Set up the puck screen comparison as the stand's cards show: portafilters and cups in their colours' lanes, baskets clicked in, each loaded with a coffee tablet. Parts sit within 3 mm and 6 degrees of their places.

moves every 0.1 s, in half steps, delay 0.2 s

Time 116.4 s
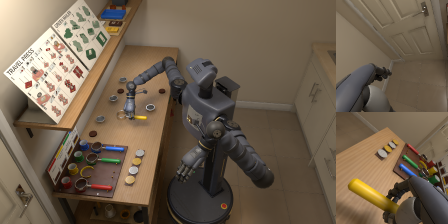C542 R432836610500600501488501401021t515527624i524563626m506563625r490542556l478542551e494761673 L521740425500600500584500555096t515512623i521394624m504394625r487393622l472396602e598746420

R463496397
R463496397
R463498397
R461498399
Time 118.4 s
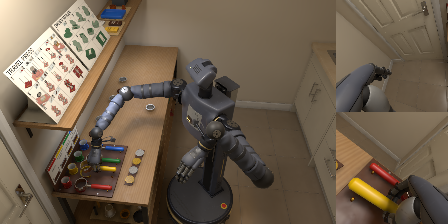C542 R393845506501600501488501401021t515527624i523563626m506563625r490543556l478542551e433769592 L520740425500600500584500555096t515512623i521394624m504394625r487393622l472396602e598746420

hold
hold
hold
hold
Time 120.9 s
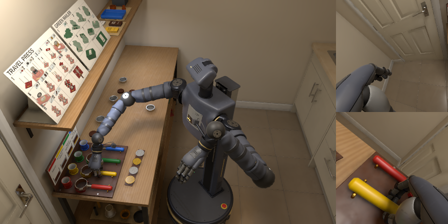C542 R392854506500600500488500401025t515524625i523564626m506564626r490543556l478542551e434775590 L521740425500600500584500555096t515512623i521394624m504394625r487393622l472396602e598745420

Rt500493500i500509500m500508500r500499502l500499501
Rt500486500i500516500m500516500r500500504l501497503
Rt500480500i501522500m500522500r500499504l501498505
Rt500478500i501523500m500523500
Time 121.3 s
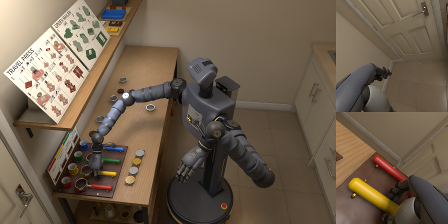C542 R392854506500600500488500401041t515518625i523574626m506573626r490542558l478540552e434775590 L521740425500600500584500555096t515512623i521394624m504394625r487393622l472396602e598745420

Rt500486499i501515499r500497504
Rt500493499i500507499m500508499r500498505l500501503
hold
Rl500500502
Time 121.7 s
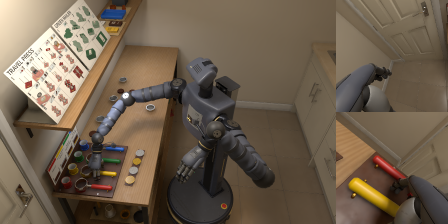C542 R392854506500600500488500401083t515498624i524596626m506596626r490540563l479539556e434775590 L521740425500600500584500555096t515512623i521394624m504394625r487393622l472396602e598745420

R500498500r500500501l500500501
R500490500l500500501e496486500
R500474500l501500501
R498454511
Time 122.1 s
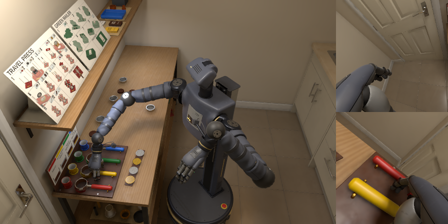C542 R392852506500600500488500401085t515497624i524596625m506597625r490540566l478540559e434774590 L521740425500600500584500555096t515512623i521394624m504394625r487393622l472396602e598746420

R496436527
R491436555
R485454583
R481474601e507482581
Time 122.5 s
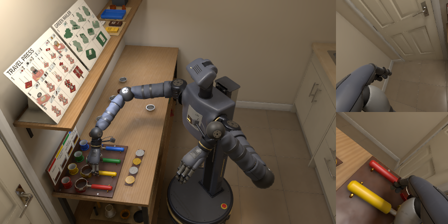C542 R391841512500600500488500401085t515497624i524596625m506597625r490540566l479540559e433766598 L521740425500600500584500555096t515512623i521394624m504394625r487393622l472396602e598746420

R479488609e514490580
R479496609499502498500e520498580
R479500609499508498500e522496575
R479500609500516500500
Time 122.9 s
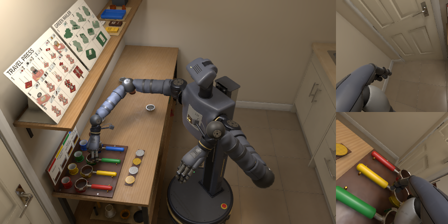C542 R387837535500600500487500401085t515497624i524596625m506597625r490540566l479540559e436764616 L521740425500600500584500555096t515512623i521394624m504394625r487393622l472396602e598746420

R479500609500522500500
R480502610502528499500
R479500609502530499500
R479498609500530500500
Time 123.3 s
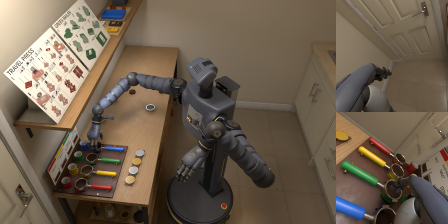C542 R382838562500600500468500405085t515497624i524596625m506597625r490540566l479540559e442763632 L521740425500600500584500555096t515512623i521394624m504394625r487393622l472396602e598745420

R479500609500532500500
R478500609500532500500
R479500609500532500500
R479500609500532500500
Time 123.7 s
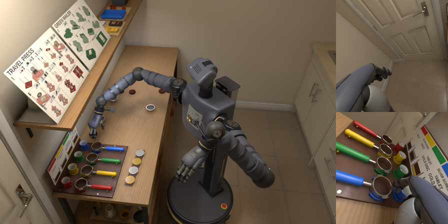C542 R377837585500600500447500415085t515497624i524596625m506597625r490540566l479540559e450762645 L521740425500600500584500555096t515512623i521394624m504394625r487393622l472396602e598745420

R479500609500532500500
R479500609502532499500
R478500609502532499500
R479504607500530500500
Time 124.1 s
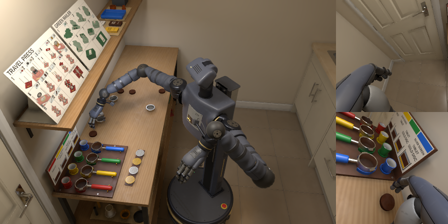C542 R373837606500600500430500428085t515497624i524596625m506597625r490540566l479540559e457762652 L521740425500600500584500555096t515512623i521394624m504394625r487393622l472396602e598745420

R481510601500526500500
R485518583500520500500
R490524553501512502500
R495522526503506501500
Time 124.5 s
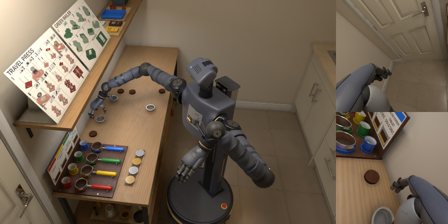C542 R370839628500600499418500443085t515497624i524596625m506597625r490540566l479540559e460762655 L521740425500600500584500555096t515512623i521394624m504394625r487393622l472396602e598745420

R497512508
R498502501500500500500
hold
hold
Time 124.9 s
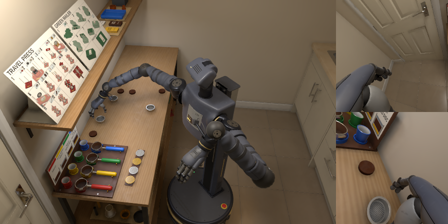C542 R369842631500600500416500446085t515497624i524596625m506597625r490540566l479540559e459763654 L521740425500600500584500555096t515512623i521394624m504394625r487393622l472396602e598745420

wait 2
R502500499
hold
R502502499
hold
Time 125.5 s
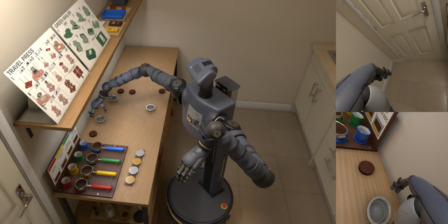C542 R369842631500600500416500445085t515497624i524596625m506597625r490540566l479540559e460763655 L521740425500600500584500555096t515512623i521394624m504394625r487393622l472396602e598745420

hold
hold
R500516500
R500536500
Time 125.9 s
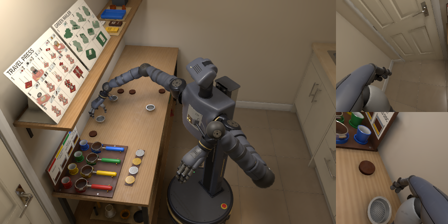C542 R369843631500600500416500445085t515497624i524596625m506597625r490540566l479540559e460763654 L521740425500600500584500555096t515512623i521394624m504394625r487393622l472396602e598745420

R501548502
R498550501
R500538500
R500524500
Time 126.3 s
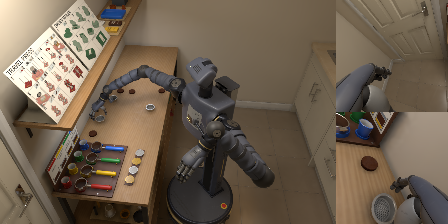C542 R369852631500600500416500445085t515497624i524596625m506597625r490540566l479540559e457766651 L521740425500600500584500555096t515512623i521394624m504394625r487393622l472396602e598745420

R501510502
hold
hold
hold
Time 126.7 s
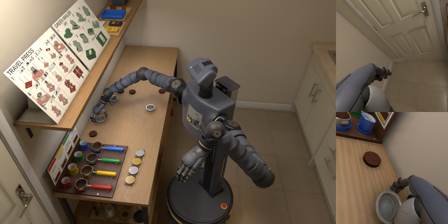C542 R369855631500600500416500445085t515497624i524596625m506597625r490540566l479540559e456768650 L521740425500600500584500555096t515512623i521394624m504394625r487393622l472396602e598745420

Rt500507500i500495500m500495500
hold
Rt500507500i500495500m500495500
Rt500507500i500495500m500495500
Rt500507500i500495500m500495500
Rt500506500i500495500m500495500
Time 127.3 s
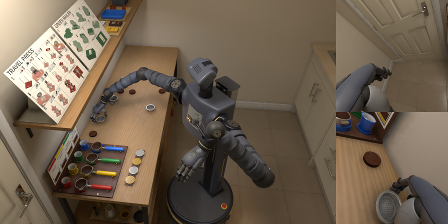C542 R369855631500600500416500445070t515505624i524590625m506591625r490540566l479540559e456768650 L521740425500600500584500555096t515512623i521394624m504394625r487393622l472396602e598745420

Rt500501500i500499500m500495500
Rm500495500
Rm500495500
Rt500507500i500497500m500499500
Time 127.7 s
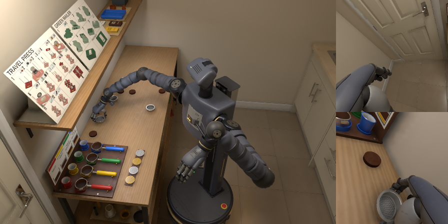C542 R369855631500600500416500445064t515507624i524588625m506585625r490540566l479540559e456768650 L521740425500600500584500555096t515512623i521394624m504394625r487393622l472396602e598745420

Rt500514500i500494500m500497500r500500498l500500498
Rt501518499i500492500m500495499r500500497
Rm500493499l501500497
Rt501514499i499491500m500491499r500500497
R500494500r500500497l501501498
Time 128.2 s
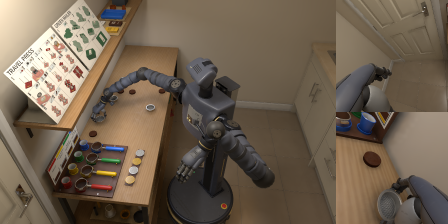C542 R369855631500600500416500445059t515512624i524586625m506585625r490540564l479540557e456768650 L521740425500600500584500555096t515512623i521394624m504394625r487393622l472396602e598745420

R500482500l500500498
R500462496r500500497l500500498
R500440489
R501428470t500515499r500501497l500501498
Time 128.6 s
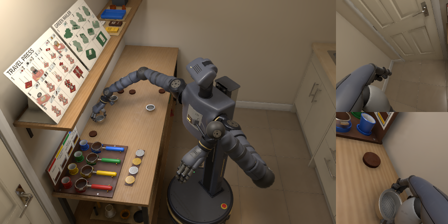C542 R369851631500600500416500445058t515512624i524585625m506584625r490540560l479540554e457766652 L521740425500600500584500555096t515512623i521394624m504394625r487393622l472396602e598745420

R502424444
R503436418
R503456400r500501498l500501498
R501476390
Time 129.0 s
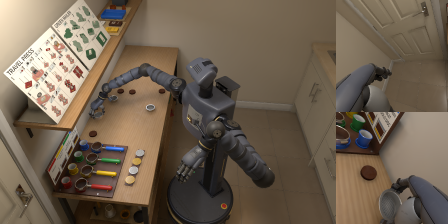C542 R369837622500600500416500446058t515512624i524585625m506584625r490540558l479541553e460761655 L521740425500600500584500555096t515512623i521394624m504394625r487393622l472396602e598745420

R502488388
R503494390t501515499r499502499e463496465
R503498390
R502498388
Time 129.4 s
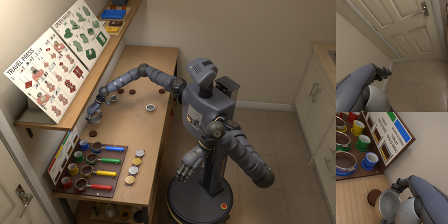C542 R370833596500600500416500445058t515512624i524585625m506584625r490542556l478542551e454761649 L521740425500600500584500555096t515512623i521394624m504394625r487393622l472396602e598745420

R504502387
R504500387
R505500389
R503500390e460500430
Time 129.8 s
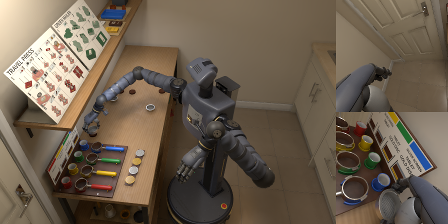C542 R370833571500600500416500445058t515512624i524585625m506584625r490543556l478542551e446762638 L521740425500600500584500555096t515512623i521394624m504394625r487393622l472396602e598745420

R503500390
R502498388
R502500388
R502500388
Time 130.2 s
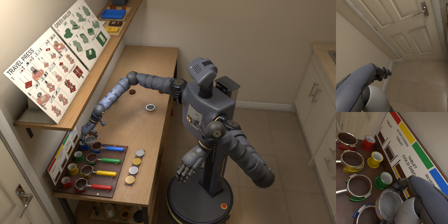C542 R371833547500600500416500445058t515512624i524585625m506584625r490543556l478542551e438763622 L521740425500600500584500555096t515512623i521394624m504394625r487393622l472396602e598745420

R505500389e480504409
R503504392e484504403
R503508396e490510401
R502514416e499514419
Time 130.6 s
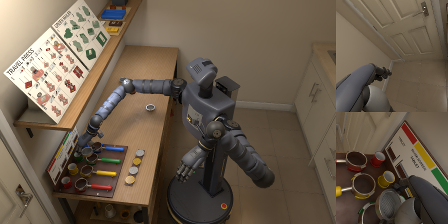C542 R371833526500600500416500445058t515512624i524585625m506584625r490543556l478542551e433764602 L521740425500600500584500555096t515512623i521394624m504394625r487393622l472396602e598746420

R503522445
R501524474
R499512492
hold
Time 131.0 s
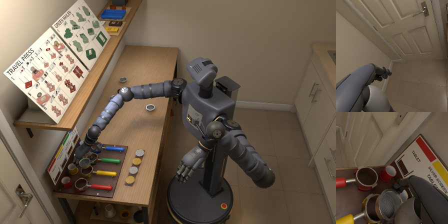C542 R371837510500600500416500445058t515512624i524585625m506584625r490543556l478542551e433767588 L521740425500600500584500555096t515512623i521394624m504394625r487393622l472396602e599745420

hold
hold
hold
hold
hold
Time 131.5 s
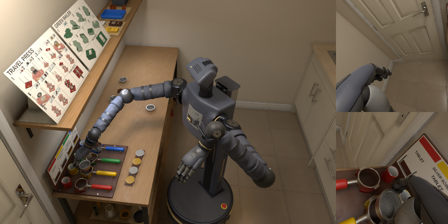C542 R371838509500600500416500445058t515512624i524585625m506584625r490543556l478542551e433768588 L521740425500600500584500555096t515512623i521394624m504394625r487393622l472396602e599745420

hold
R501512504502500506500
R503522503505500509500
R504524500505500509500
R504518499503500507500
R502518499
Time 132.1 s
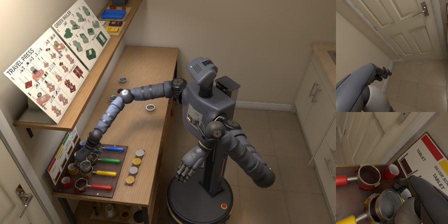C542 R371842510494600503416497446058t515512624i524585625m506584625r490543556l478542551e433769588 L521740425500600500584500555096t515512623i521394624m504394625r487393622l472396602e599745420

R502518499
R500516500
R500514500
R501508502
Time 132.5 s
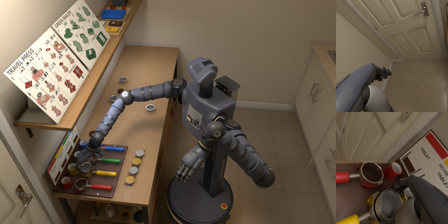C542 R372845510493600503416496445058t515512624i524585625m506584625r490543556l478542551e434771587 L521740425500600500584500555096t515512623i521394624m504394625r487393622l472396602e599745420

R501504502
hold
Rt502515499i498492500
Rt502511499i499494500m500494499
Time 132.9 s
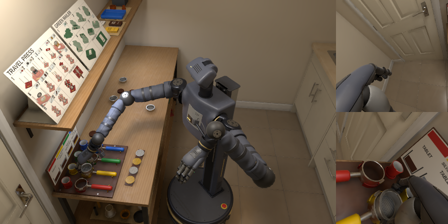C542 R372846510493600503416496445058t515512624i524585625m506584625r490543556l478542551e434772587 L521740425500600500584500555096t515512623i521394624m504394625r487393622l472396602e599745420

R500498500t500504500i500498500m500498500
Rt499499500i501501500m500501500
Rt499498500i500502500m500502500
Rt499497500i500503500m500503500
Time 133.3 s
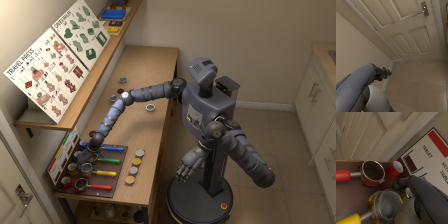C542 R372846510493600503416496445061t515510624i524586625m506585625r490543556l478542551e434771587 L521740425500600500584500555096t515512623i521394624m504394625r487393622l472396602e599745420

Rt500496500i500504500m500504500
Rt500491500i500508500m500508500r500498504l500498504
Rt500493500i500506500r500499504l500499503
Ri499502500m500504500r500498507l501498506
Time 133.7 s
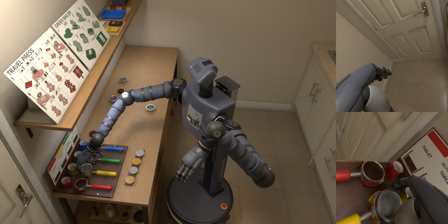C542 R372846510493600503416496445071t515505625i524591625m506590626r490542556l478541551e434771587 L521740425500600500584500555096t515512623i521394624m504394625r487393622l472396602e599745420

Rl501500503
Rr500500504l500500503
Rr500500502l500500502
R500498500r500500502
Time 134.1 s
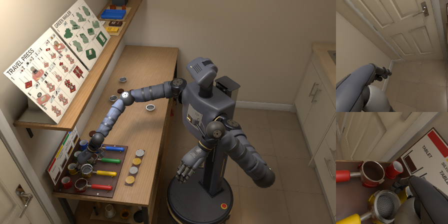C542 R372846510493600503416496445078t515500624i523593625m506594625r490541564l478540557e434771587 L521740425500600500584500555096t515512623i521394624m504394625r487393622l472396602e599745420

Rr500500502
R500496500l501500501
R500490500495500493500r500500501
R498484501492500486500
R498486501l500499501
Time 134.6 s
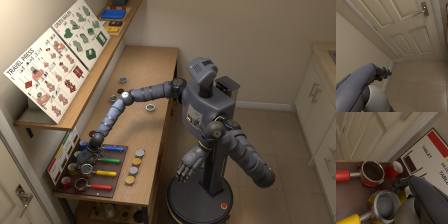C542 R372845509495600502416497445079t515500624i523593625m506594625r490541566l479540559e434771587 L521740425500600500584500555096t515512623i521394624m504394625r487393622l472396602e599745420

R500494500
hold
hold
R499502498t500508500i500492500m500492500
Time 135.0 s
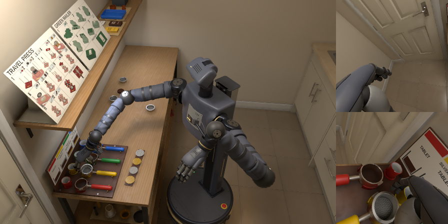C542 R372843510500600500416500446079t515500624i523593625m506594625r490540566l478539560e434771588 L521740425500600500584500555096t515512623i521394624m504394625r487393622l472396602e599745420

R497502497t500512500i500488500m500488500
R497502497t500511500i500489500m500488500
Rt500503500i500499500m500499500
R500502500t500510499i500496500m500496499r500500498l501501498
R500502500t501518498i500491499m500492498r500500497
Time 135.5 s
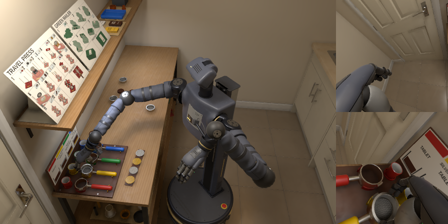C542 R371844509500600500416500446056t515511625i523582626m506582626r490540566l478539560e434771587 L521740425500600500584500555096t515512623i521394624m504394625r487393622l472396602e599745420

R500502500t500501500i500497500m500497500r500500501l501500500
R500502500r500500502l500500501
R500508500
R500512500i500502500
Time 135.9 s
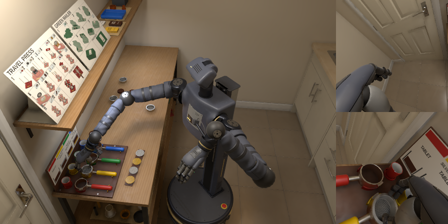C542 R371844509500600500416500446043t515520624i523577625m506578625r490540565l479539559e434771586 L521740425500600500584500555096t515512623i521394624m504394625r487393622l472396602e599745420

R500514500
R501518502e500502494
R501524502
R501530502m500502500
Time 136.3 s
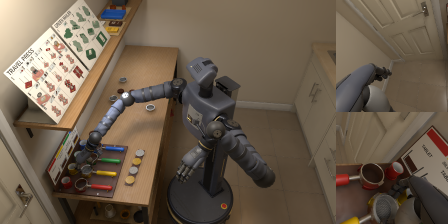C542 R371845509499600500416499446052t515513624i523580625m506579625r490540566l479539559e434772586 L521740425500600500584500555096t515512623i521394624m504394625r487393622l472396602e598745420

R501536502501500497500m500502501
R501542504
R501546504m501503502
R502552506t502502501m501504502
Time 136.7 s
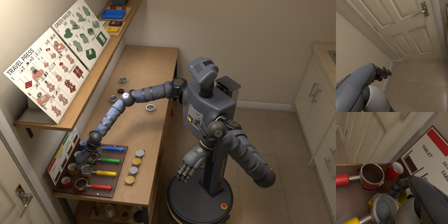C542 R371846508499600499416499446053t514512624i523580625m506579624r490540566l479539559e434772584 L522740425500600500584500555096t515512623i521394624m504394625r487393622l472396602e598745420

Rt503502501
R502550506
R500530504m501504502
R500504504t504501501
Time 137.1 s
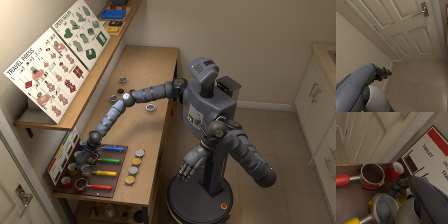C542 R371846508500600500416500446052t513513624i523580625m506580625r490540566l479539559e434773584 L522740425499600500584501555096t515512623i521394624m504394625r487393622l472396602e598745420

R500482504t504501501
R501464502t502500500
R502454499t499499500m500499500
R503462501m499498499
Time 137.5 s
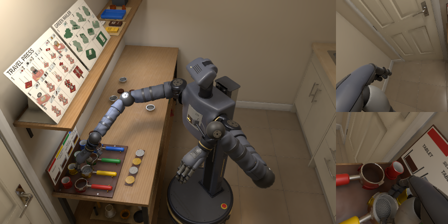C542 R371844509500600501416501446053t517514625i523580625m507583626r490540566l479539559e434770587 L520740425500600500584500555096t515512623i521394624m504394625r487393622l472396602e598745420

R500482500t498499500m499497499
R498496501
hold
hold
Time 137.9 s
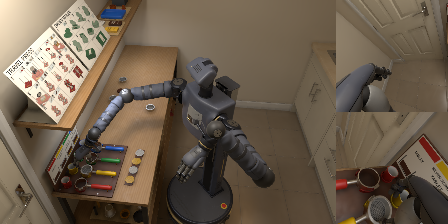C542 R371837509500600500416500446052t515513625i523580625m506581626r490540566l479539559e433768588 L521740425500600500584500555096t515512623i521394624m504394625r487393622l472396602e598745420

R510498515500498500500t500495500i500504500m500504500e500490522
R521498533500496500500t500487500i500513500m500513500e498484546
R533500558500492500500t500485500i500515500m500515500
R544502575500490500500
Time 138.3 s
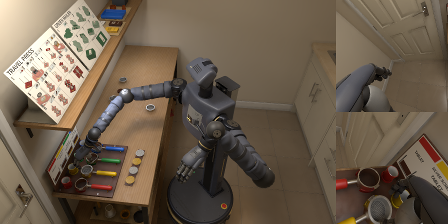C542 R372837511500600500417500445057t515511625i523583626m506582626r490540566l479539559e433766593 L521740425500600500584500555096t515512623i521394624m504394625r487393622l472396602e598745420

R549500588500488500500
R554500591499486498500
R555500593499484498500m500501500e527486603
R555500593500484500500
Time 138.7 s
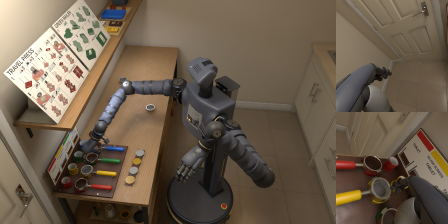C542 R383837530500600500422500437083t515498625i523596626m506596626r490540566l479539559e436764615 L521740425500600500584500555096t515512623i521394624m504394625r487393622l472396602e598745420

R554500591502484499500
R555500593501484497500
R555502593499484498500
R555502593499484498500
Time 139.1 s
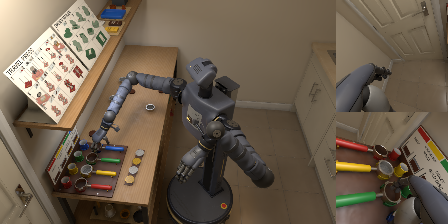C542 R394837547499600500429500430084t515497625i523596626m506596626r490540566l479539559e445762636 L521740425500600500584500555096t515512623i521394624m504394625r487393622l472396602e598746420

R555500593502484499500
R555500593502484499500
R554502591499484498500
R552502591499484498500
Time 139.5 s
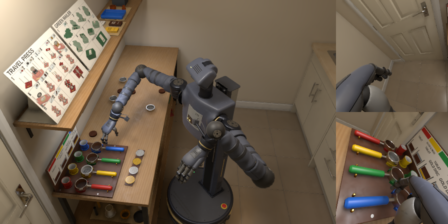C542 R407837570499600500439500421084t515497625i523596626m506596626r490540566l479539559e459761654 L521740425500600500584500555096t515512623i521394624m504394625r487393622l472396602e598746420

R552500591500484500500
R555500593502484499500e588490550
R555500593501484497500e590496545 Le497502499
R554500591499482498500e592500538
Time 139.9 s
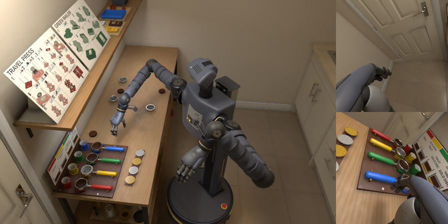C542 R418837588499600500447499415084t515497625i523596626m506596626r490540566l479539559e478758667 L521740425500600500584500555096t515512623i521394624m504394625r487393622l472396602e598746420

R552500591500482500500e591500531
R553502593502482499500e590506523
R555502593502484499500
R554500591500484500500
